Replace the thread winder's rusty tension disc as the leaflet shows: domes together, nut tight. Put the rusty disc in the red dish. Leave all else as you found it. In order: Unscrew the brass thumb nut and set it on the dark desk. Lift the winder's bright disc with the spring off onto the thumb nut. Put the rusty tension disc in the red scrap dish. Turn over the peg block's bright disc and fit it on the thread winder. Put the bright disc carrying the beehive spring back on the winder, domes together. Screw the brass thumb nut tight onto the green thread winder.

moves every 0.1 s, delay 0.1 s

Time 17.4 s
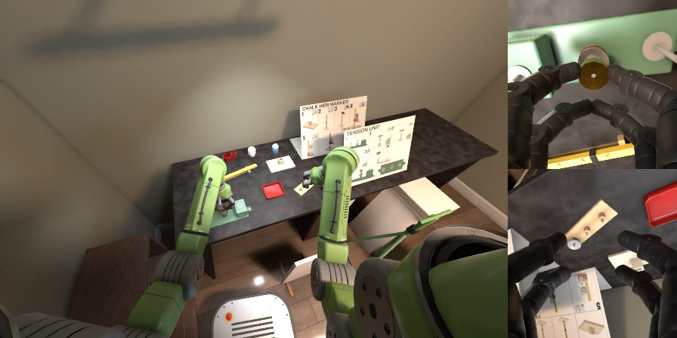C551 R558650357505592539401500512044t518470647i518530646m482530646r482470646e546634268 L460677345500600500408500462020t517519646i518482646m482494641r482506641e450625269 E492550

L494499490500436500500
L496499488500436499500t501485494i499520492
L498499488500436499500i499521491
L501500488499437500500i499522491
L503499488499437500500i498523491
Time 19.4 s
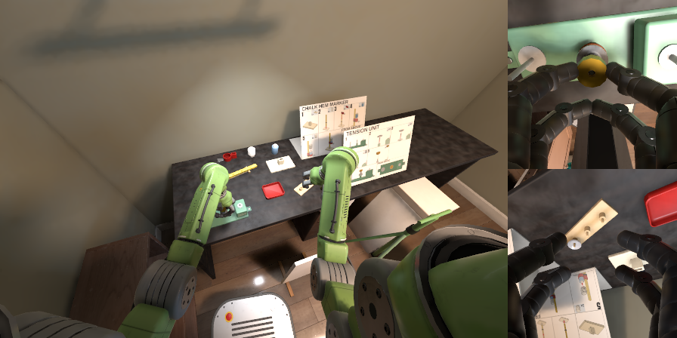C551 R558650358504592539401500512044t518470647i518530646m482530646r482470646e546634269 L462677338499600500598501517020t519517646i518481646m482494641r482506641e450614262 E492550

Lt500495498i500508498m500503499r500497499
L501499497500502499500t500501500i500500501m500499500r500501500
L501499497500506500500t500501500i500499500
L498500498500524500500t500502500i500499500m500498500r500502500
L494500499500545500500t500503500i500499499m500498500r500502500
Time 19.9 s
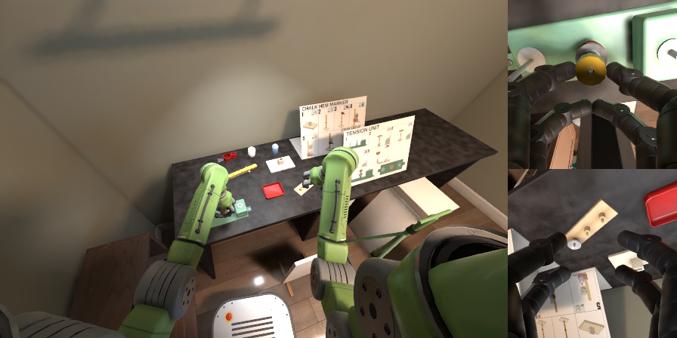C551 R558650358504592539401500512044t518470647i518530646m482530646r482470646e546634269 L462677338499600500600501503025t519519646i518478647m482492642r482508642e450615262 E492550

L492500501500556499500t500505500i500497499m500495501r500505501
L492499503500559499500i500496499m500489503r500511503
L493499504500559500500t500503500i500497499m500487503r500513503
Re500499501 L494499504500559500500i500498500m500489503r500511503e499511506
L496499505500559500500t499501500i500501500m500493502r500507502
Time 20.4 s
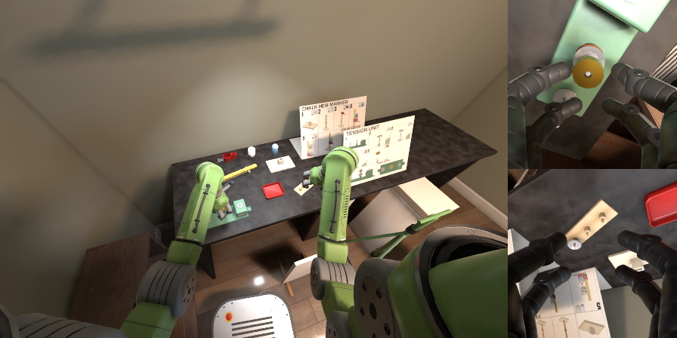C551 R558650358504592539401500512044t518470647i518530646m482530646r482470646e546634269 L459677339500600500555500416035t519524646i518473646m482479645r482521645e449619263 E492550

L497500506500560500500
L498499508501559500500i500502501m500498501r500502501
L500500507500559500500
L502500507500559500500
L503499506500559500500
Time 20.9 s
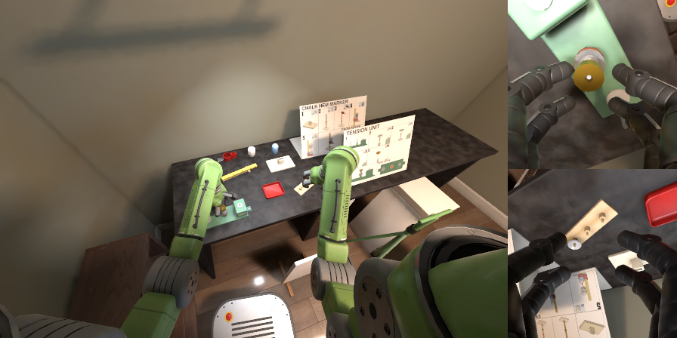C551 R558650358504592539401500512044t518470647i518530646m482530646r482470646e546633269 L458676343500600500464500407034t518525646i518475647m482476647r482524647e449621266 E492550

L505499505500559500500
L506499504500559500500
L507500503500559500500
L508500501501559500500
L508499499501559499500
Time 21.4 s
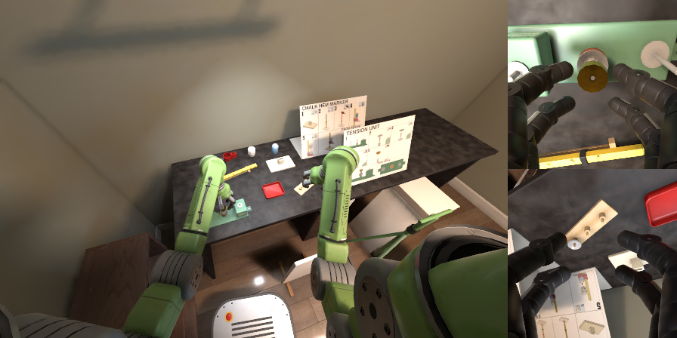C551 R558650358504592539401500512044t518470647i518530646m482530646r482470646e546633269 L461676346500600500400500495034t518525646i518475647m482475647r482525647e450624270 E492550

L507499497500558500500
L507499496500558500500
L507499495500559500500
L506500493500559500500
L504500492500559500500
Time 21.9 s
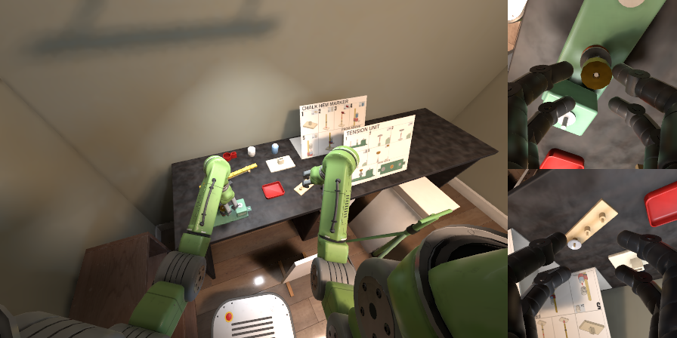C551 R558650358504592539401500512044t518470647i518530646m482530646r482470646e546633269 L465676344500600500445500584034t518525646i518475647m482475647r482525647e451627269 E492550

L502500492500559500500
L501499491500559500500
L499499491500558500500
L498500491500555500500
L498500494500536500500
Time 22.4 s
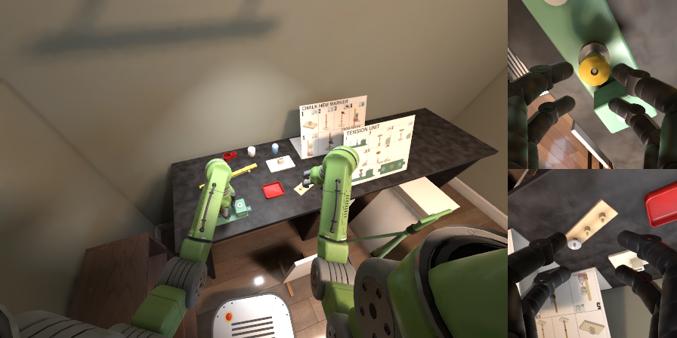C551 R558650358504592539401500512044t518470647i518530646m482530646r482470646e546633269 L465676340500600500543500590034t518525646i518475647m482475647r482525647e451631266 E492550

hold
L499499499500502500500
hold
Lt500498501i500503500m500503500r500497500
L500499499t500496501i500506500m500505500r500495500
L500499499500499500500t500495500m500505500r500495500
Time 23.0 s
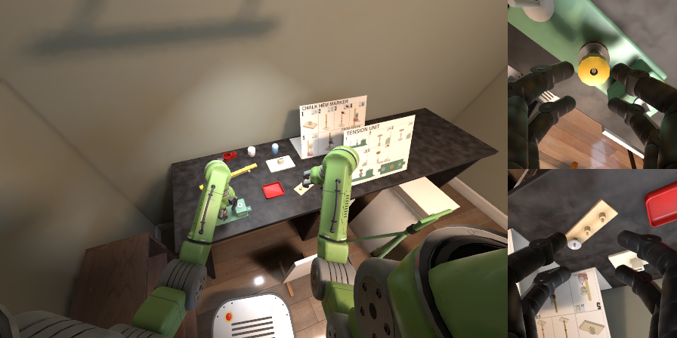C551 R558650358504592539401500512044t518470647i518530646m482530646r482470646e546633269 L465676340500600500554501584029t518523647i518477647m482478647r482522647e451632266 E492550

L500499499500498500500t500494500i500506500m500505500r500495500
Lt500497499i500503499m500503499r500497499
L500500500500498500500t500493498i500509497m500508497r500492497
L500500500500495500500t500489496i500515494m500513495r500487495
L501499502500476500500t500488495i500517493m500514494r500486494
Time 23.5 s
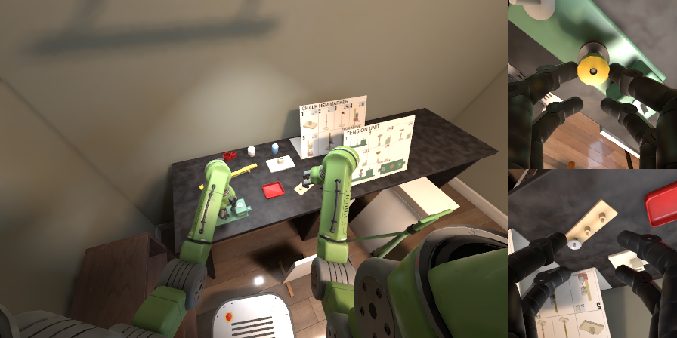C551 R558650358504592539401500512044t518470647i518530646m482530646r482470646e546633269 L465676340499600499550501586021t518519647i518481647m482488644r482512644e451631266 E492550

L501499505500455500500t500487495i500518493m500510496r500490496
L500499507500443500500i500517494m500505499r500495499
L498499507501441500500
L496499506501441500500i500516494
L495499505500441500500t501488496i500515495m500503499r500497499
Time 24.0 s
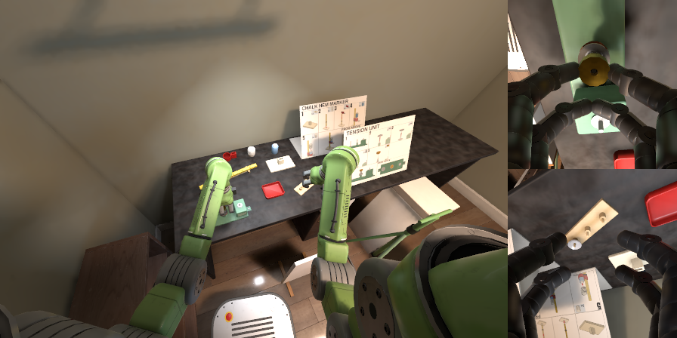C551 R558650357504592539401500512044t518470647i518530646m482530646r482470646e545633268 L466676344500600500463500593020t518519647i518483646m482494643r482506643e451627269 E492550

L493499504500440500500t501489496i500513495m500502499r500498499
L492499503500441500500i500511496m500501499r500499499
L491499501500441500500t500489497i500510497m500499500r500501500
L490500499499440500500t500490497
L490500496499440500500i500510497
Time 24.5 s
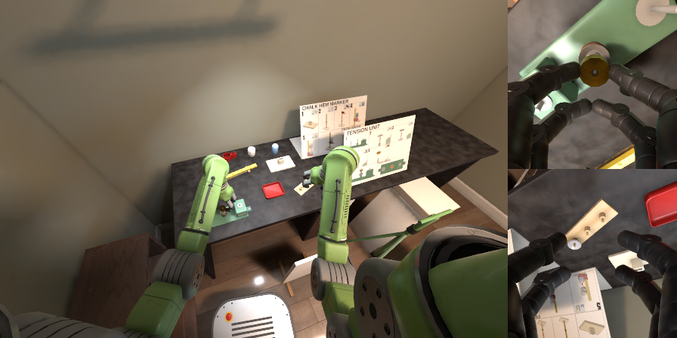C551 R558650357504592539401500512044t518470647i518530646m482530646r482470646e546633268 L462676346501600500401501514021t518520647i518483647m482492643r482508643e451622270 E492550

L491500495500440500500
L492500494500441500500t501491497i500509497m500499501r500501501
L493500492500441500500
L494500491500441500500t501492497m500498501r500502501
L496500490500440500500i499509497
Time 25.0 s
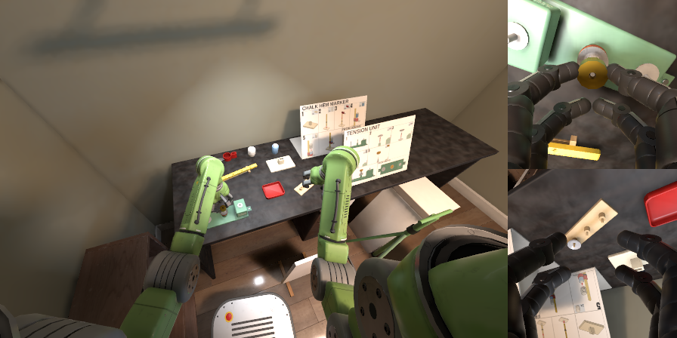C551 R558650357504592539401500512044t518470647i518530646m482530646r482470646e546633268 L458676345500600501438501422021t518519647i518481647m482491644r482509644e449619267 E492550

L497500489499440500500t501494498m500498500r500502500
L499500489499441499500
L501500489500441500500i499511497m500501500r500499500
L503500489500441500500t500494498i499513496
L505500490500441500500m500503499r500497499
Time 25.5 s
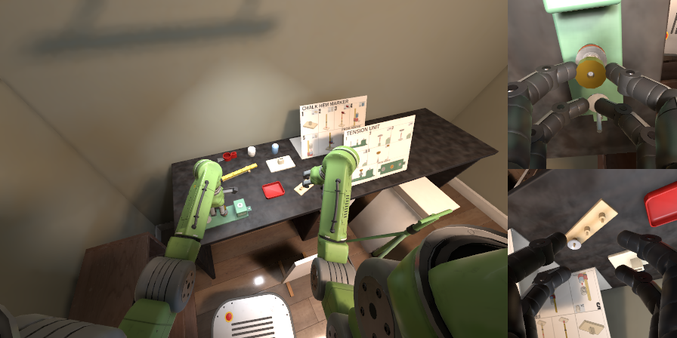C551 R558650358504592539401500512044t518470647i518530646m482530646r482470646e546633269 L458676340500600501537501407021t518517646i518480647m482491644r482509644e449614263 E492550

L506500491500441500500m500501499r500499499
L507500493500441500500t500495498i500512496
L508500494500441499500m500498501r500502501
L508500495500442499500t500496498
L508500497500445499500t500495498m500499500r500501500
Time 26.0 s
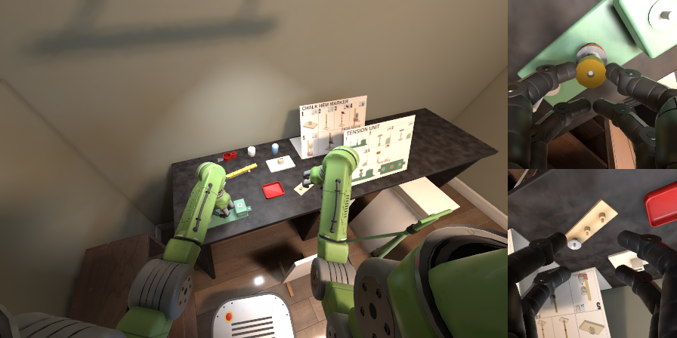C551 R558650358504592539401500512044t518470647i518530646m482530646r482470646e546633269 L461676338500600501599501485021t518518646i518480647m482491644r482509644e449609261 E492550

L506500497499464500500
Lt500493498i500514496m500502499r500498499
L501500498500498500500t500492497i500516495m500503499r500497499
Lm500504499r500496499
Li500515495m500502499
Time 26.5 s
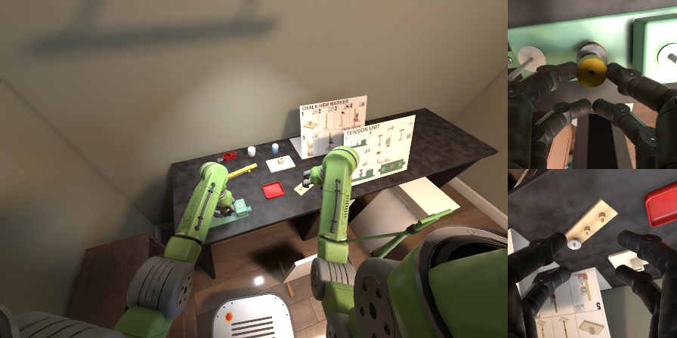C551 R558650358504592539401500512044t518470647i518530646m482530646r482470646e546633268 L462676338499600500599501517021t519518646i518481647m482493643r482507643e450608262 E492550

Lt500494498i500511497m500501500r500499500
Lt500498499i500504499m500499500r500501500
Lt500501500i500499500
Re500499501 L500500498500502499500t500501500i500499500m500498500r500502500e500506500
L500500498500506500500t500502500i500499500m500498500r500503500e500506500
L496499498500524500500t500503500i500499499m500497500r500503500
L494499499500545500500t500506500i500495499m500491501r500509501
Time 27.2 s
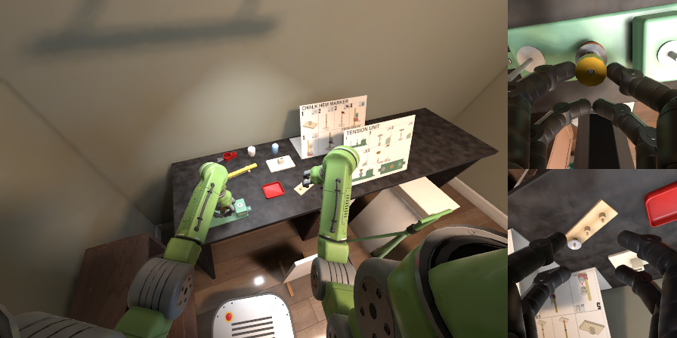C551 R558649358504592539401500512044t518470647i518530646m482530646r482470646e546633269 L462676338499600500599501510026t519520646i518478647m482491643r482510643e450609262 E492550

L492500501500556500500t500504500i500495499m500488502r500511502
L492500503500559500500i500497500m500489503r500511503
L492499504500559500500t500501500m500492502r500508502
L493499505500558500500i500501500
L495499506500558500500i500502500m500497501r500503501
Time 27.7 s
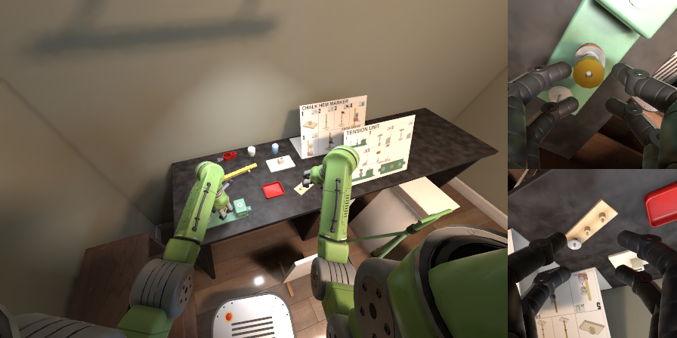C551 R558649358504592539401500512044t518470647i518530646m482530646r482470646e546633269 L459676339500600500563500423035t519525646i518473647m482477646r482523646e449613263 E492550

L497499507500559500500
L499500507500559500500
Re500499501 L500500507500558500500e501510509
L502499507500558500500
L503499506500558500500
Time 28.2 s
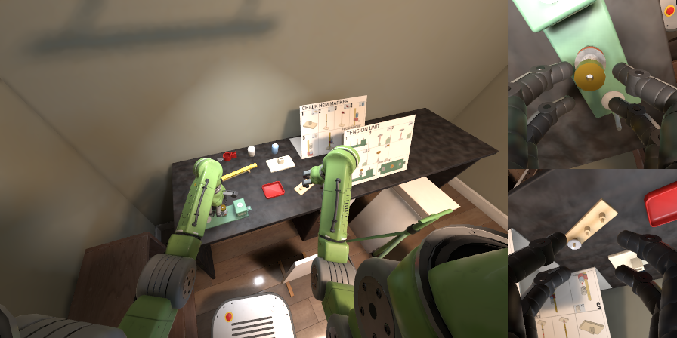C551 R558649358504592539401500512044t518470647i518530646m482530646r482470646e546632269 L458675343500600500466500406034t519525646i518475646m482475647r482525647e449616267 E492550

L505499505500559500500
L507500504500559500500
L508499503500558500500
L508499502501558499500
L508499499500559499500
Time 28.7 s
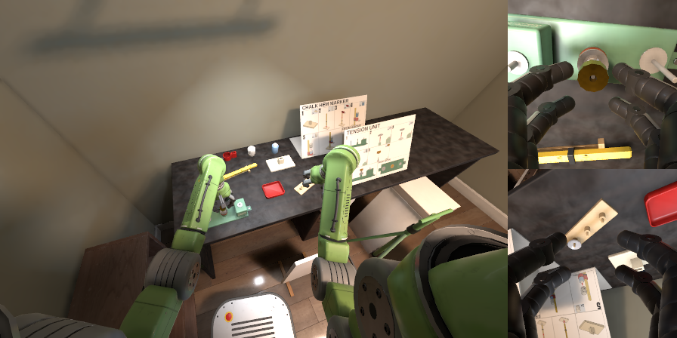C551 R558649358504592539401500512044t518470647i518530646m482530646r482470646e546632269 L461675346500600500404500472034t519525646i518475646m482475647r482525647e450618270 E492550

L508500498500559500500
L507499496500558500500
L507500494500558500500
L506499493501559500500
L504500492501559500500
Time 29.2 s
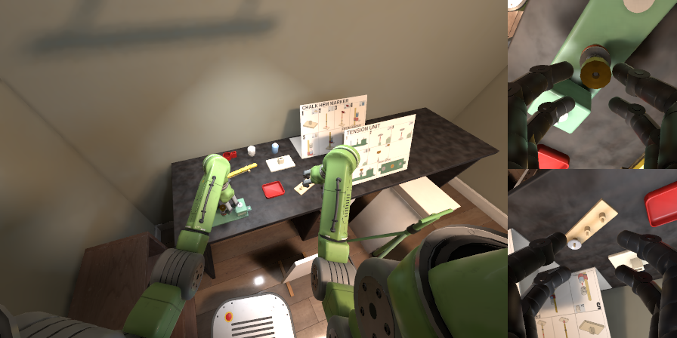C551 R558649358504592539401500512044t518470647i518530646m482530646r482470646e546632268 L465675345500600499435501576034t519525646i518475646m482475647r482525647e451623269 E492550

L502500491500559500500
L501500490500558500500
L499499491500558500500
L498500491500555500500
L498499495500536500500
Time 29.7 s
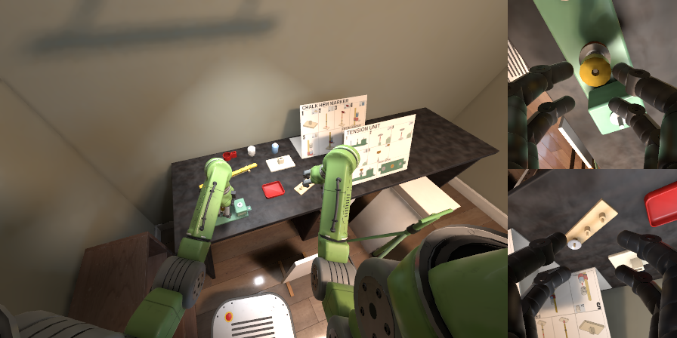C551 R558649358504592539401500512044t518470647i518530646m482530646r482470646e546632269 L466675341500600500532500595034t519525646i518475646m482475647r482525647e451627266 E492550

hold
hold
hold
Lt500495500i500505500m500505500r500495500
L500499499500499500500
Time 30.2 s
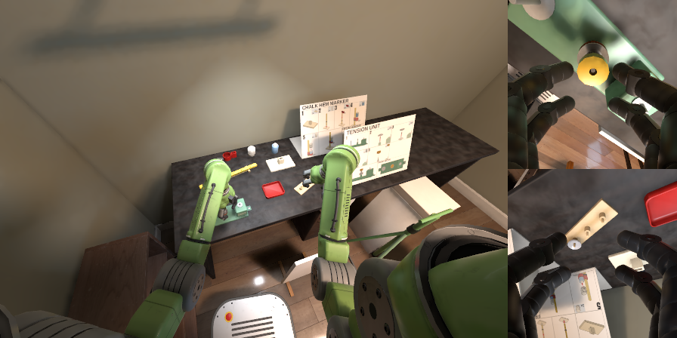C551 R558649358504592539401500512044t518470647i518530646m482530646r482470646e546632269 L465675340500600500552500586031t519524646i518476646m482476647r482524647e451628266 E492550

L500499499500498500500t500495500i500505500m500505500r500495500
Lt500495500i500505500m500505500r500495500
L500500499500498500500t500499500i500501500m500501500r500499500
L500500500500495500500t500495498i500507498m500506498r500494498
L500500502500476500500t500491496i500514495m500512495r500488495
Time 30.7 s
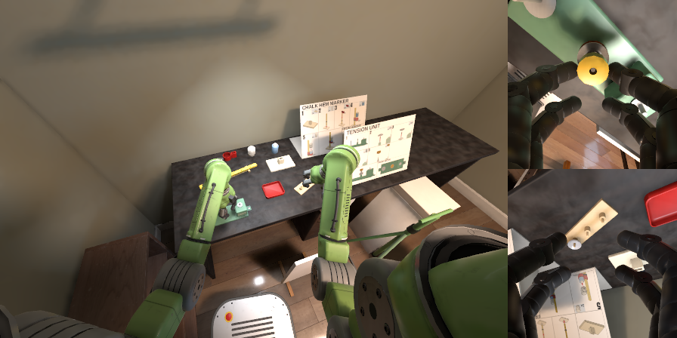C551 R558649358504592539401500512044t518470647i518530646m482530646r482470646e546632269 L466675340500600500548501588023t519520647i518480647m482483646r482517646e451627266 E492550

L501499505500455500500t500489495i500517493m500514494r500486494
L500499507500444500500t500489496i500515494m500510496
L499499508500442500500t500487495i500515494m500506498r500494498
L496499507500441500500t500487496m500504499
L495499505500441500500
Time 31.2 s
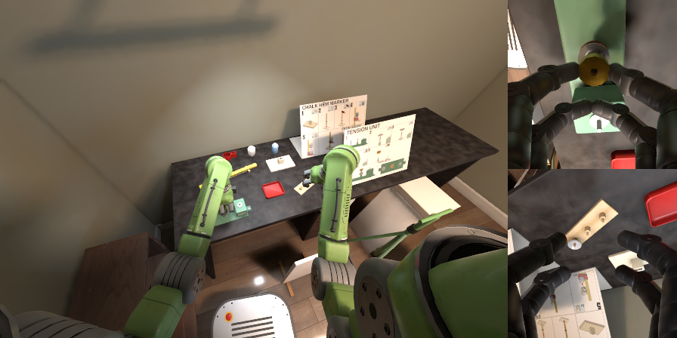C551 R558649358504592539401500512044t518470647i518530646m482530646r482470646e545632268 L466675344500600499460501592021t518519646i518482646m482494642r482506642e451623269 E492550

L493499504500441500500
L492499503500441500500
L491499501500442500500
L491499499500441500500
L491499496500441500500
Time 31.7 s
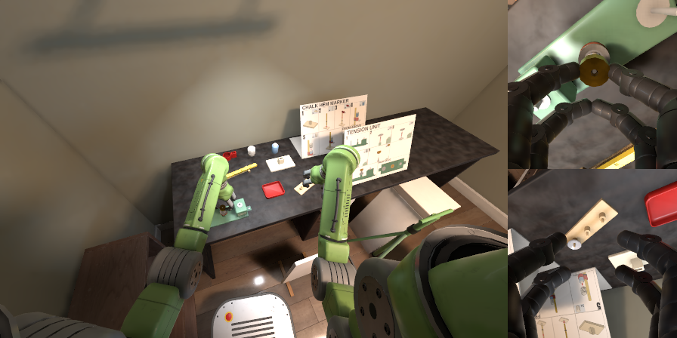C551 R558649357504592539401500512044t518470647i518530646m482530646r482470646e546632268 L462675346501600500401501512021t518520647i518483646m482493642r482506642e450618270 E492550

L491499495500441500500
L492500493499442500500t500488496i500513495m500503499r500497499
L493500492499442500500
L495500490500441500500m500502499r500498499
L496499489500441500500t501490496
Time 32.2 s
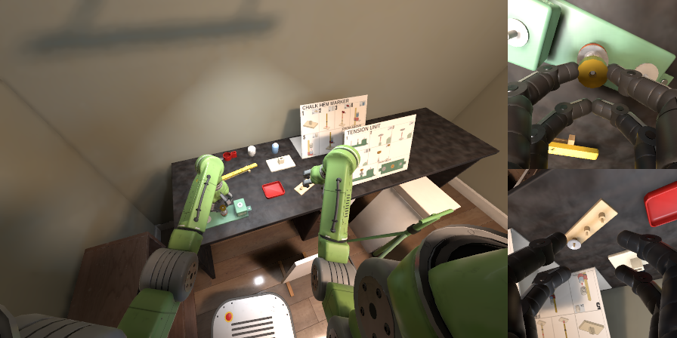C551 R558649357504592539401500512044t518470647i518530646m482530646r482470646e546632268 L458675345500600500439500420020t518518646i518481646m482493642r482506642e449614267 E492550

L498499489500441499500i499514496r500499500
L500500489500442499500t501491497i499514496m500501500
L502500489500442500500t501492497i499514496
L504499489499442500500i499514495
L506499491499442500500i499514496m500501500r500499500
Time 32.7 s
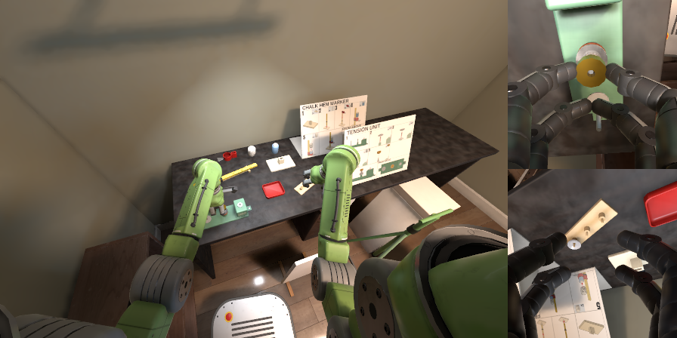C551 R558648358505592539401500512044t518470647i518530646m482530646r482470646e546632269 L458675341500600501538501408021t518517646i518480647m482493643r482507643e449610263 E492550

L507500492500442499500t500493498i499513496
L508499493500442499500t500494498i499513496m500499500r500500499
L509499494500442500500i499512496r500501500
L510500496500442500500i499511496
L509500498500445500500i499511497
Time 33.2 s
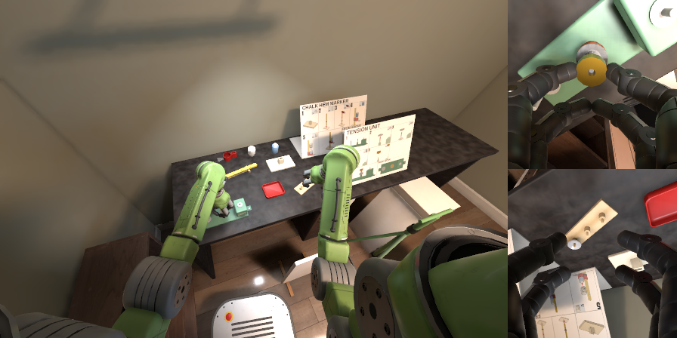C551 R558649358504592539401500512044t518470647i518530646m482530646r482470646e546632269 L461675338499600500599501486021t518518646i518480647m482492643r482508643e450605262 E492550

L506499499500465499500i499512496
L503499499500486500500i499513496m500501500r500499500
Li499513496
L500500498500500500500i499513496
Li499512496
L500499499t500495498i499509497
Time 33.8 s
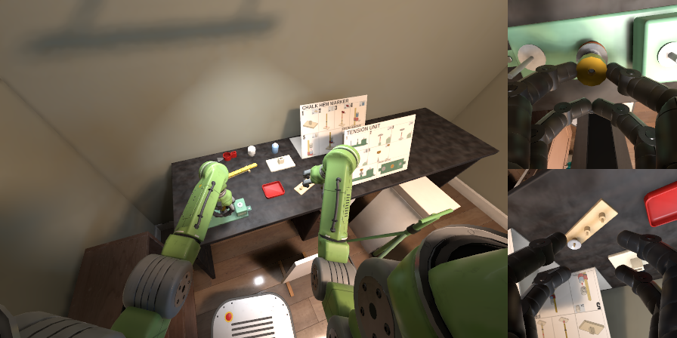C551 R558649358504592539401500512044t518470647i518530646m482530646r482470646e546632269 L463675338499600500598501517021t519518646i518480646m482492643r482507643e450604262 E492550

Re500499501 Lt500498499i500503499e500506500
L500500499500502500500t500501500i500499500m500499500r500501500
Lt500501500i500499500m500498500r500502500
L499499499500506499500t500502500i500498500m500497500r500503500
L496499499500526499500t500503500i500498500m500497500r500503500
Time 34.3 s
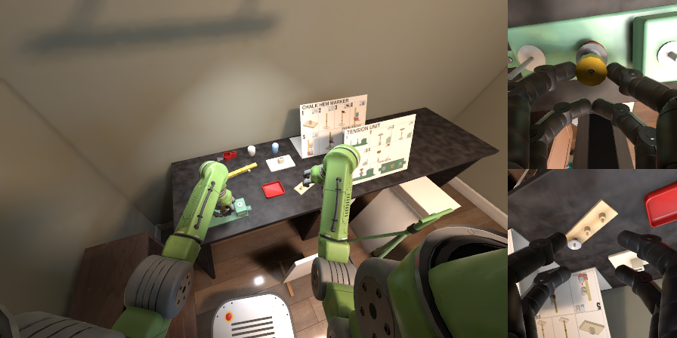C551 R558648358504592539401500512044t518470647i518530646m482530646r482470646e546632269 L462675338499600500599501516025t519519646i518478647m482491643r482509643e450605262 E492550

L492500499500548500500t500506500i500495500m500492501r500508501
L491500501500560500500t500504500i500495500m500489502r500512502
L491500503500563500500i500497500m500489503r500511503
L492499505501563500500i500501500m500492502r500508502
L494499506501563500500m500495501r500505501
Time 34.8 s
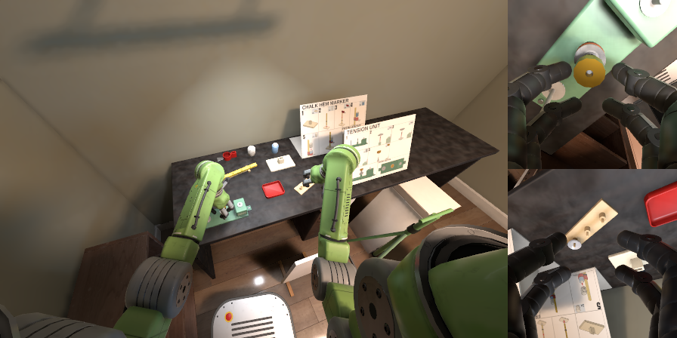C551 R558648358504592539401500512044t518470647i518530646m482530646r482470646e546632269 L459675339500600500574500433035t519524647i518473647m482479646r482521646e449609262 E492550

L496499507500563500500
L497499508500563500500
L499499508500563500500
L501500508500563500500
L504500508500563500500
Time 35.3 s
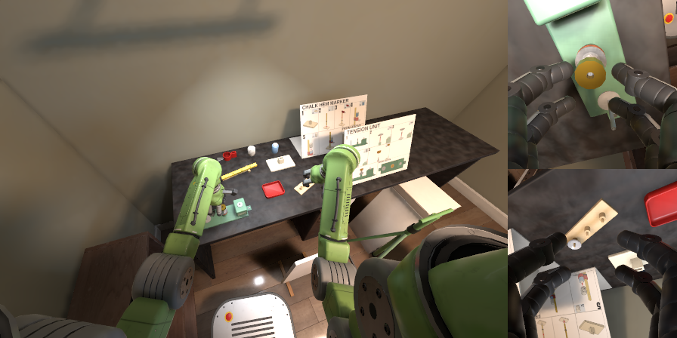C551 R558648358504592539401500512044t518470647i518530646m482530646r482470646e546632268 L457675343500600500483500401033t519524647i518475647m482476646r482524646e449612266 E492550

L506500506500562500500
L507499505501563500500
L508499503501563500500
L509499501500563500500
L509499499500563500500
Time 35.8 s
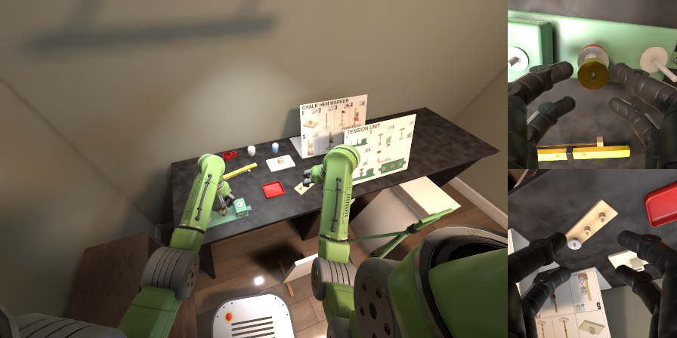C551 R558648358504592539401500512044t518470647i518530646m482530646r482470646e546632268 L461675346500600500402500482033t519524647i518475647m482476646r482525646e450616270 E492550

L509499498500562500500
L508500495500563500500
L507500493500563500500
L505499492500563500500
L504499491500562500500
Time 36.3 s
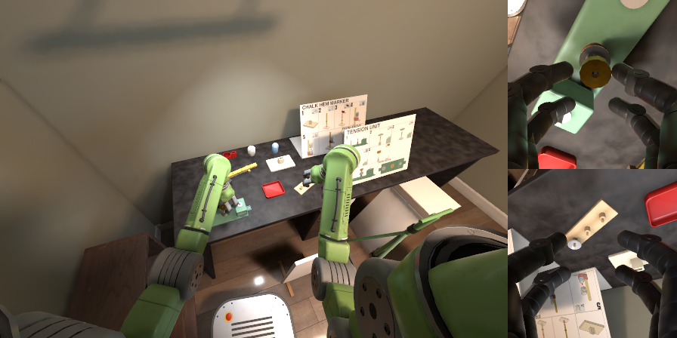C551 R558648358504592539401500512044t518470647i518530646m482530646r482470646e546632268 L465675345500600500441500580033t519524647i518475647m482476646r482525646e451620269 E492550

L502500490500563499500
L500500489500563500500
L498499490500559500500
L499499493500538500500
L499499497500516500500
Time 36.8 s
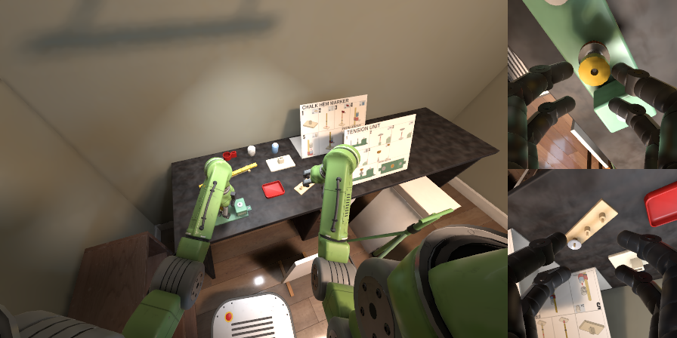C551 R558648358504592539401500512044t518470647i518530646m482530646r482470646e546632269 L466674340500600500541500591033t519524647i518475647m482476646r482525646e451625266 E492550

hold
hold
L500500499500499500500t500497500i500503500m500502501r500498501
L500500499500498500500t500495500i500505500m500504501r500496501
Lt500495500i500505500r500496500
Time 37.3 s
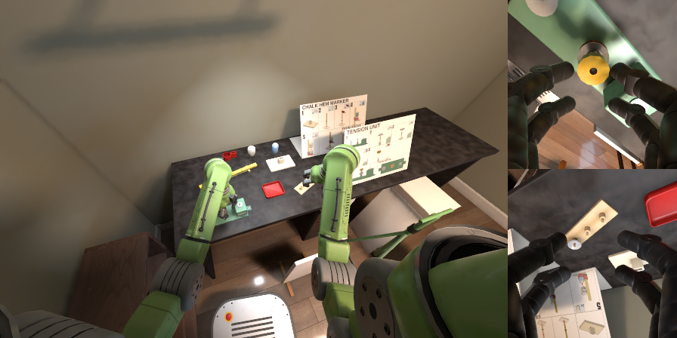C551 R558648358504592539401500512044t518470647i518530646m482530646r482470646e546632268 L466675340499600500546501589028t519522647i518477647m482477647r482523647e451625265 E492550

L499499500500498500500t500495500i500505500m500506500r500494500
Lt500501500i500505500m500506500r500494500
L500499500500494500500t500496498i500506498m500506498r500495498
L500499503500474500500t500492497i500511496m500509496r500491496
L501499506500452500500t500489496i500514494m500511495r500489495
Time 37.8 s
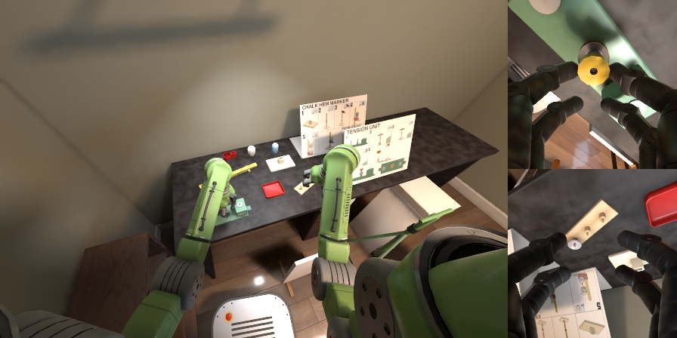C551 R558648358504592539401500512044t518470647i518530646m482530646r482470646e546632269 L466675340499600499539501592023t519520646i518481647m482485646r482516646e451624266 E492550

L500499508501440500500t500489496m500509496r500491496
L498499508501438500500t500488495i500515494m500506497r500494497
L495499507500437500500t500488496i500514495r500497499
L493499506500437500500
L492499504500437500500
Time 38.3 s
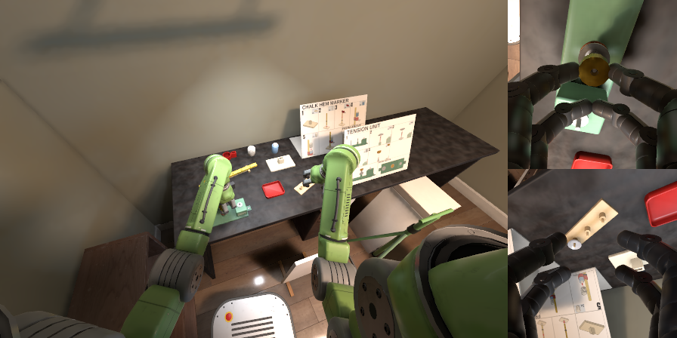C551 R558648357504592539401500512044t518470647i518530646m482530646r482470646e546632268 L465675345500600499439501580021t518520646i518482646m482494642r482507642e451619269 E492550

L491499502500437500500
L490499500500437500500
L490499498500437500500
L490499495500437500500
L491499494500437500500
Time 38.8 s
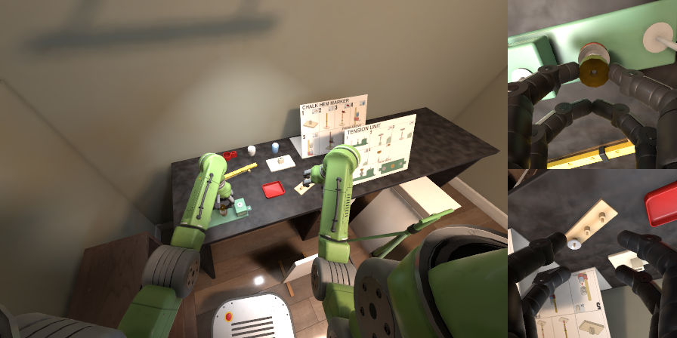C551 R558648357504592539401500512044t518470647i518530646m482530646r482470646e546631268 L460674346500600500405501470021t518519646i518482646m482494642r482507642e450613269 E492550

L492499492500437500500e497496495
L494499490500438500500
L496499489500438500500
L498499488499437500500
L501499488500437499500i499516494e499497492
